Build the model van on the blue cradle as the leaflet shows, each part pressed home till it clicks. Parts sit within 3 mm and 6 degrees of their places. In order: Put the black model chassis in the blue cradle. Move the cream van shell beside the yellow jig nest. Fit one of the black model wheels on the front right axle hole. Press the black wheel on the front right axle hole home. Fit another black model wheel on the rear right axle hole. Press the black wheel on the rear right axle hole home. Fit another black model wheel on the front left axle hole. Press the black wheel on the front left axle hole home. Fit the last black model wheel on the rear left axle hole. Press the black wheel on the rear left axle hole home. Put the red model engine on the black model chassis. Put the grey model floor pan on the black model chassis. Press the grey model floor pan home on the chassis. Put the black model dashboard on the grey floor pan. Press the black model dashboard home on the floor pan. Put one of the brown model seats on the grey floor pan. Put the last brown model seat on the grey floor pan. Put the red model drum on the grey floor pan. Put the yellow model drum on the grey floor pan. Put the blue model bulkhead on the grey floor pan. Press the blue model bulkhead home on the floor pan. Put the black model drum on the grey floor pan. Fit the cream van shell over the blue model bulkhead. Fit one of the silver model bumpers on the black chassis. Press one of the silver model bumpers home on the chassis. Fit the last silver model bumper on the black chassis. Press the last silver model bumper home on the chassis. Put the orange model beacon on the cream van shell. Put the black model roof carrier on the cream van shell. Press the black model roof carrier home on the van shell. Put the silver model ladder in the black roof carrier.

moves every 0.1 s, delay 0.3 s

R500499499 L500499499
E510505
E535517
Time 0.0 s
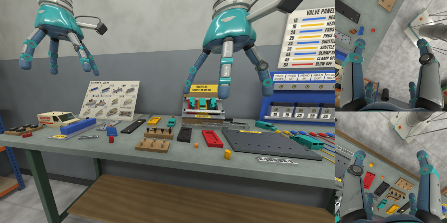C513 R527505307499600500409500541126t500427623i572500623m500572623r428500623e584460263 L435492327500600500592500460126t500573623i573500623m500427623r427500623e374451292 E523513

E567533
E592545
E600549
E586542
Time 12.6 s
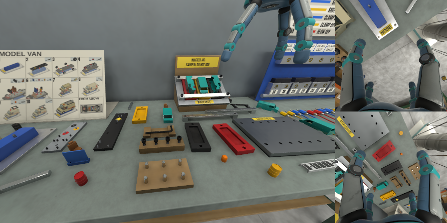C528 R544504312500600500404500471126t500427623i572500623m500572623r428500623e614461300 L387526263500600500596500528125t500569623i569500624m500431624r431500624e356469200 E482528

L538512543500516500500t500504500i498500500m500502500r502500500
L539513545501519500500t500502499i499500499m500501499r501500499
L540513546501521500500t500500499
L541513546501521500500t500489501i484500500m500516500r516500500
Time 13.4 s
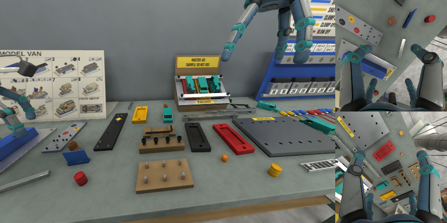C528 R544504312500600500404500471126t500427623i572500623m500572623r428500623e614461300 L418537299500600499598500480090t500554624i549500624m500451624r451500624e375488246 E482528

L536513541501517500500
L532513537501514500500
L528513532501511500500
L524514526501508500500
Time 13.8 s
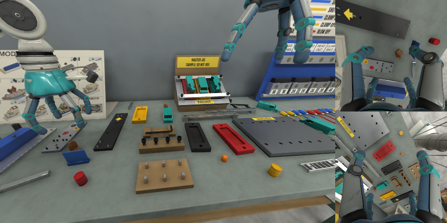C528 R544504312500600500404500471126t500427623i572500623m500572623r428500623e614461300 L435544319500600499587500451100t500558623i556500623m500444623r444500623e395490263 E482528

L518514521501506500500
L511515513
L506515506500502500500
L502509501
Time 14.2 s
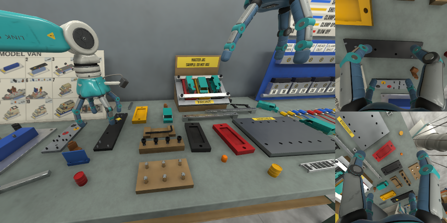C528 R544504312500600500404500471126t500427623i572500623m500572623r428500623e614461300 L447550332500600500578500438103t500558623i558500623m500442623r442500623e412491271 E482528

L501502500
hold
hold
L499503500501499500500t500494500i496500500m500504500r504500500
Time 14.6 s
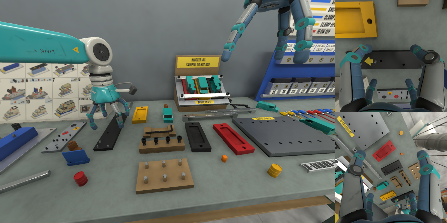C528 R544504312500600500404500471126t500427623i572500623m500572623r428500623e614461300 L449556335500600499576500436103t500558623i558500623m500442623r442500623e417493272 E482528

L498508500t500493500i495500500m500505500r505500500
L499512500i495500500m500505500r505500500
L500512500t500498500i495500500m500505500r505500500
L501511499500500500500i495500500m500505500r505500500
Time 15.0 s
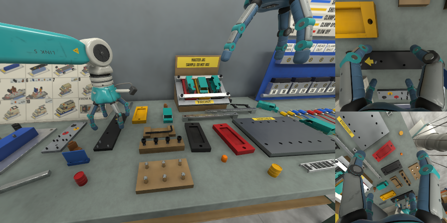C528 R544504312500600500404500471126t500427623i572500623m500572623r428500623e614461300 L449557335500600500577500436098t500555623i556500623m500444623r444500623e417494271 E482528

L500509499t500499500i495500500m500505500r505500500
L500506499t500498500i495500500m500505500r505500500
L500503499t500497500i495500500m500505500r505500500
Lt500497500i495500500m500505500r505500500
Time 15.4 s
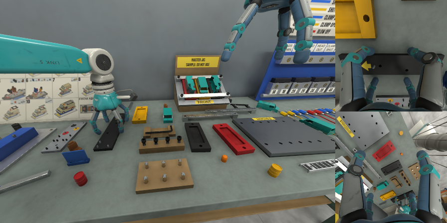C528 R544504312500600500404500471126t500427623i572500623m500572623r428500623e614461300 L449563335500600500577500436089t500552623i550500623m500450623r450500623e419496271 E482528

Lt500497500i495500500m500505500r505500500
Lt500496500i495500500m500505500r505500500
Lt500496500i495500500m500505500r506500500
Lt500495500i495500500m500505500
Lt500495500i499500500m500500501r505500500
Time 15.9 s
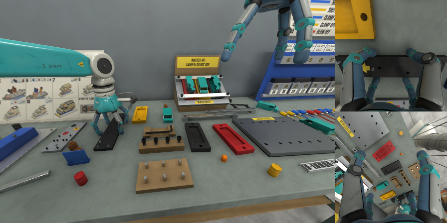C528 R544504312500600500404500471126t500427623i572500623m500572623r428500623e614461300 L449563336500600501577501436078t500546623i546500623m500455623r454500623e419496271 E482528

L500500499t500499500i498500500m500502500r502500500
L500489498499499499500t500486497i477500496m500522495r523500496
L500474498499497499500t500471492i459500486m500541485r541500486
L500459499500492500500t500462485i450500475m500550474r550500475
L499450499500486500500
L498442498500480500500m500548475
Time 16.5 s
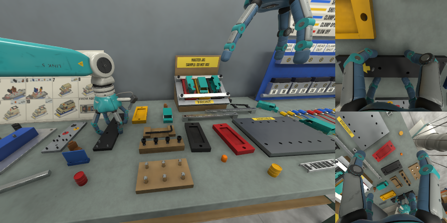C528 R544504312500600500404500471126t500427623i572500623m500572623r428500623e614461300 L449561335500600500578500437071t500543623i543500623m500458623r458500623e417494271 E482528

L497437497500476500500
L495434496500472500500t500465486e491472501
L493434495500469500500
L490435494500466500500
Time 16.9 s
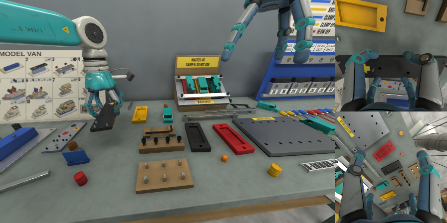C528 R544504312500600500404500471126t500427623i572500623m500572623r428500623e614461300 L448539335500600500591500458068t500541623i542500622m500459622r459500623e412483272 E482528

Re500500500 L487436492499465500500e491460496
L483440490499465500500e488454492
L479444488500464501500e485454487
L472451484500464501500e480458482
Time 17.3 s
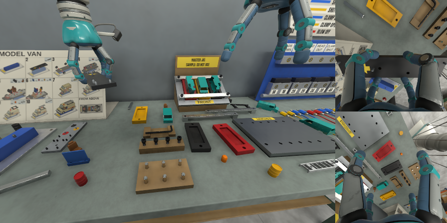C528 R544504312500600500404500471126t500427623i572500623m500572623r428500623e614461300 L444511333500600500600500504068t500541623i542500622m500459622r459500623e408468271 E482528

L465458481500464500500e475466479
L459472477500464500500e469474474
L454484475500464500500e465482470
L451494473500465500500
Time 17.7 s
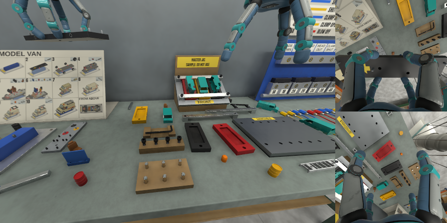C528 R544504312500600500404500471126t500427623i572500623m500572623r428500623e614461300 L433488328500600500583500555068t500541623i542500622m500459622r459500623e399450264 E482528

L450500473500465500500
L452512474499464500500
L456524476499464500500
L463537480500464500500
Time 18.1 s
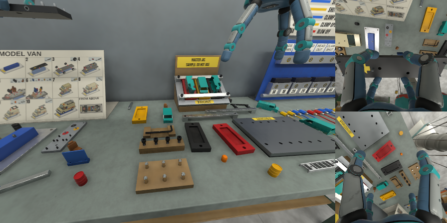C528 R544504312500600500404500471126t500427623i572500623m500572623r428500623e614461300 L413483317500600500543500590068t500541623i542500622m500459622r459500623e383446251 E482528

L469547484500465500500
L476554487500466500500
L483559490500466500500
L488559493500469500500
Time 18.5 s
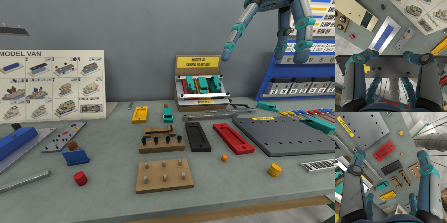C528 R544504312500600500404500471126t500427623i572500623m500572623r428500623e614461300 L395496308500600500490500599068t500541623i542500622m500459622r459500623e371452239 E482528

L492557495500473500500
L495552496500478500500
L497547498500482500500
L499539499500486501500
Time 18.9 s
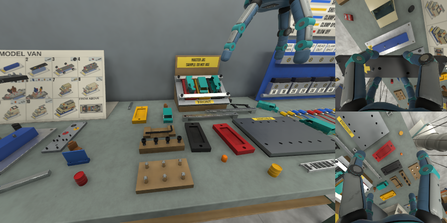C528 R544504312500600500404500471126t500427623i572500623m500572623r428500623e614461300 L388522304500600500445500583068t500541623i542500622m500459622r459500623e367462235 E482528

L500533499501489501500
L500526499501494500500
L499519498500497500500
L500510499
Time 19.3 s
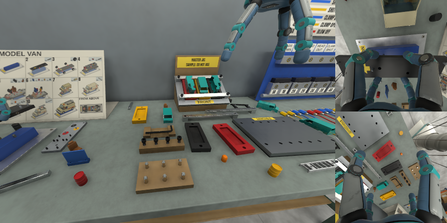C528 R544504312500600500404500471126t500427623i572500623m500572623r428500623e614461300 L387542304500600500426500567068t500541623i542500622m500459622r459500623e367471237 E482528

hold
hold
hold
L500498499 E502500
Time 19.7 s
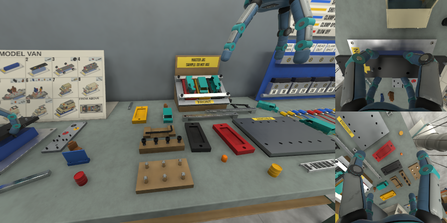C528 R544504312500600500404500471126t500427623i572500623m500572623r428500623e614461300 L386550303500600500423500563068t500541623i542500622m500459622r459500623e367474237 E482528

E516501
E544503
E577505
E608507
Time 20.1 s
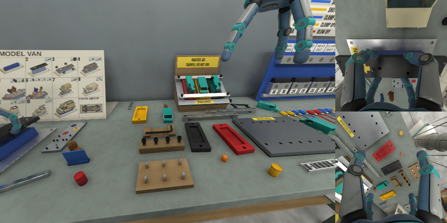C528 R545504312500600500404500471126t500427623i572500623m500572623r428500623e615461299 L387549304500600500423500564068t500541623i542500622m500459622r459500623e367474238 E483528

E630509
E639510
E635509
E616508
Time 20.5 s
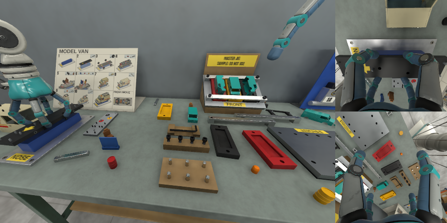C529 R571503292500600500400500505126t500427623i572500623m500572623r428500623e632460257 L419549337500600500448500586068t500541623i542500622m500459622r459500623e378473281 E502529

E587506
E551503
hold
hold
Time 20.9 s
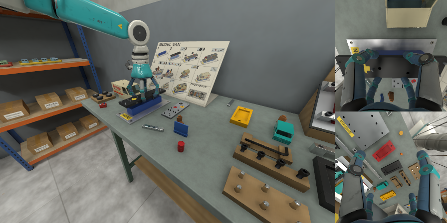C532 R595502244500600500418500557126t500427623i572500623m500572623r428500623e628460181 L490548362500600500502500600068t500541623i542500622m500459622r459500623e426472337 E534532

hold
hold
hold
hold
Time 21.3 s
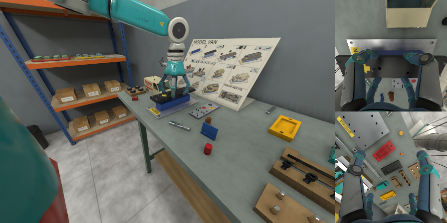C532 R596502232500600500426500567126t500427623i572500623m500572623r428500623e621459165 L507548362500600500514500599068t500541623i542500622m500459622r459500623e440472345 E541532

L499500500
L499501500500499500500
L499502500
L499502499
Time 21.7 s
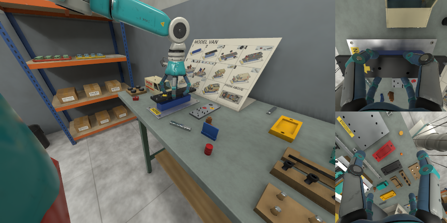C532 R596502232500600500426500567126t500427623i572500623m500572623r428500623e621459165 L507548362500600500515500599068t500541623i542500622m500459622r459500623e440472345 E542532

L500503499
L500503499
L499502500
L499502500
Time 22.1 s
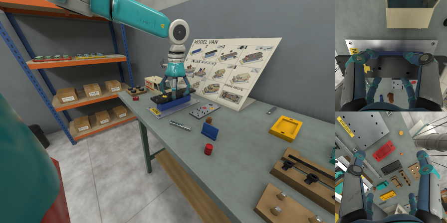C532 R596502232500600500426500567126t500427623i572500623m500572623r428500623e621459165 L507549363500600500514500599068t500541623i542500622m500459622r459500623e441473345 E542532

L499502499
L499502499
hold
L500499500
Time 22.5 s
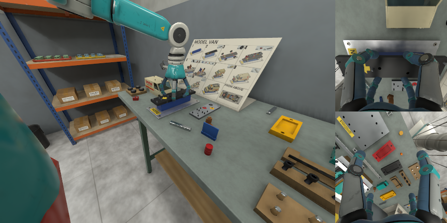C532 R596502232500600500426500567126t500427623i572500623m500572623r428500623e621459165 L507551363500600500514500599068t500541623i542500622m500459622r459500623e441474345 E542532

hold
hold
L499501499
L499502499
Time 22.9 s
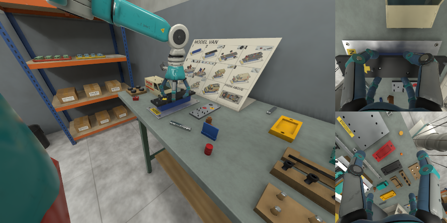C532 R596502232500600500426500567126t500427623i572500623m500572623r428500623e621459165 L507552363500600500514500599068t500541623i542500622m500459622r459500623e441475345 E542532

hold
hold
L499500499t500481496i472499493m500527493r528499492
L499499499t500500501i499500500m500501500r501500500
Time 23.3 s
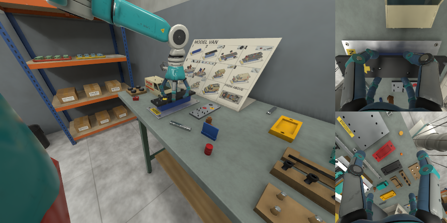C532 R596502232500600500426500567126t500427623i572500623m500572623r428500623e621459165 L507552363500600500514500599068t500541623i542500622m500459622r459500623e441475345 E542532

Lt500501500i501500500m500499500r499500500
L499499499t500502500i502500500m500498500r498500500
Lt500503499i502500500m500498500r498500500
Lt500505500i505500500m500495500r495500500
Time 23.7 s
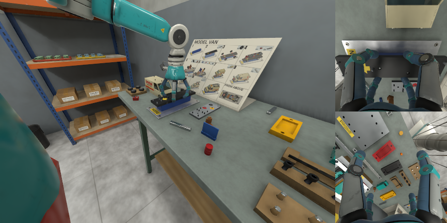C532 R596502232500600500426500567126t500427623i572500623m500572623r428500623e621459165 L507552363500600500514500599072t500543623i544500623m500458623r457500623e441474345 E542532

L500499500t500505500i505500500m500494500r495500500
Lt500503500
L499496500t500503500i503500500m500496500r496500500
L498485501t500510500i510500500m500489500r489500500
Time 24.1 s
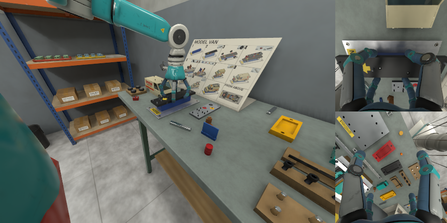C532 R596502232500600500426500567126t500427623i572500623m500572623r428500623e621459165 L507552363499600500514500599080t500548623i547500623m500454623r453500623e441475345 E542532

L494474504t500518500i518500500m500482500r482500500
L483472514t500520500i520500500m500480500r480500500
L470475524500499500500i514500500m500486500r486500500
L459478534500498500500
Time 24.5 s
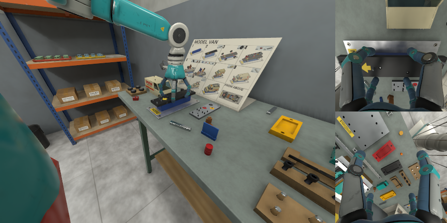C532 R596502232500600500426500567126t500427623i572500623m500572623r428500623e621459165 L506548363500600500514500599098t500556623i555500623m500445623r445500623e439472345 E542532

L454481539499498500500
L453484540500497500500
L454486539500497500500
L457488536500498500500
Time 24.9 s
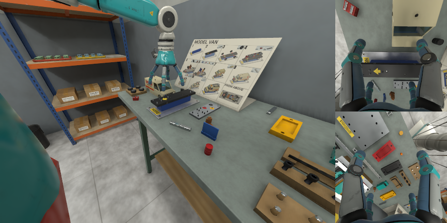C532 R596502232500600500426500567126t500427623i572500623m500572623r428500623e621459165 L493538375500600500512500599126t500573623i573500623m500427623r427500623e429467344 E542532

L462491532
L468495527500499500500
L473499522
L482507515501499500500
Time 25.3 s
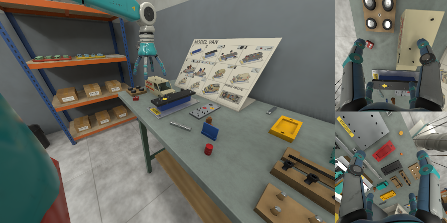C532 R596502232500600500426500567126t500427623i572500623m500572623r428500623e621459165 L474533392500600500508500600126t500573623i573500623m500427623r427500623e422466343 E542532

L491512507
L496508502
hold
L500499499
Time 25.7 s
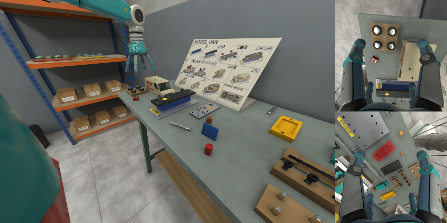C532 R596502232500600500426500567126t500427623i572500623m500572623r428500623e621459165 L464535400500600500507500600126t500573623i573500623m500427623r427500623e422468343 E542532

L500499499
B501500499
B508500490
B517500477
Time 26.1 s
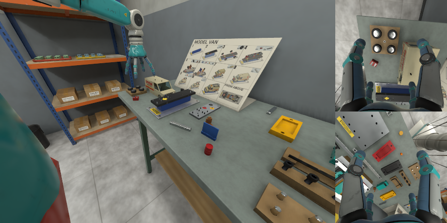C532 R596502232500600500426500567126t500427623i572500623m500572623r428500623e621459165 L463536401500600500507500600126t500573623i573500623m500427623r427500623e422469343 E542532

L503500502 B521499469
L503500501 B517500474
hold
hold
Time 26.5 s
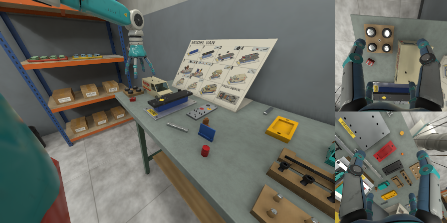C532 R596502232500600500426500567126t500427623i572500623m500572623r428500623e621459164 L463536401500600500507500600126t500573623i573500623m500427623r427500623e425469345 E542532

hold
L500499500
hold
hold
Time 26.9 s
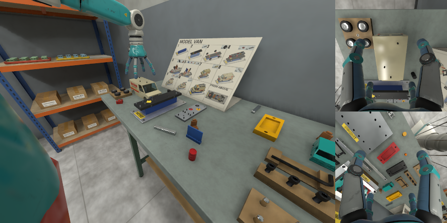C532 R596502232500600500426500567126t500427623i572500623m500572623r428500623e622459165 L463536401500600500507500600126t500573623i573500623m500427623r427500623e423469343 E542532

hold
hold
hold
hold
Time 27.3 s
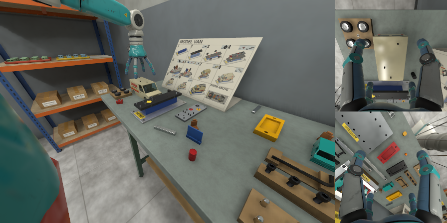C532 R596502232500600500426500567126t500427623i572500623m500572623r428500623e621459165 L463536401500600500507500600126t500573623i573500623m500427623r427500623e422469343 E542532

L498497500 B500500500
L498495500
L499501501
L500508501
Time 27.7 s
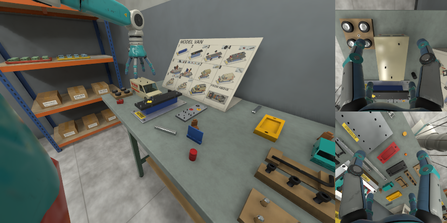C532 R596502232500600500426500567126t500427623i572500623m500572623r428500623e621459165 L463536401500600500507500600126t500573623i573500623m500427623r427500623e422469343 E542532

L500507500
hold
hold
L500503500
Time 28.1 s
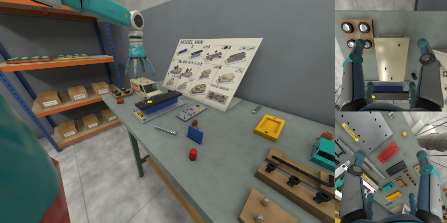C532 R596502232500600500426500567126t500427623i572500623m500572623r428500623e621459165 L463538402500600500507500600126t500573623i573500623m500427623r427500623e423470343 E542532

L500509501
L500513500500499500500
L500514499
L499512499
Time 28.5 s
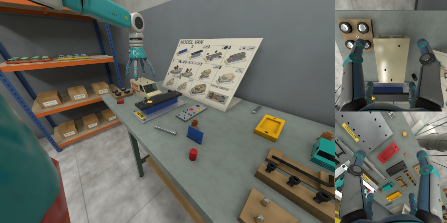C532 R596502232500600500426500567126t500427623i572500623m500572623r428500623e621459165 L463540402500600500507500600126t500573623i573500623m500427623r427500623e424471343 E542532

L499509499
L500506500
L500504500
hold
